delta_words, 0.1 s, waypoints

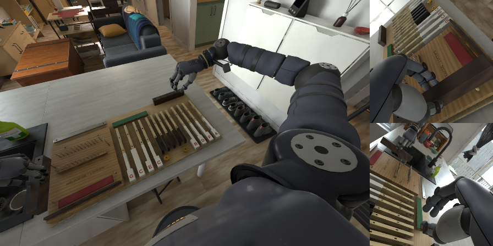R -26 368 471, -41 90 -13, -86 -43 -28, 13, tips 15 33 125, 24 61 125, 7 61 125, -10 41 66, -22 39 60. L -498 479 130, 6 100 0, -88 5 -47, 20, tips 15 -30 124, 24 -65 125, 6 -65 125, -10 -42 56, -22 -42 51. Base. Camera 1500, 0 79 62, 100 0 0

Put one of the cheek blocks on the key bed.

R right 0 close 1t500501500i500499500m500499500r500500500l501500500 L down 7 tipaway 0 close 15t502479493i499508498m500511496r500500500l501501501 B500500499
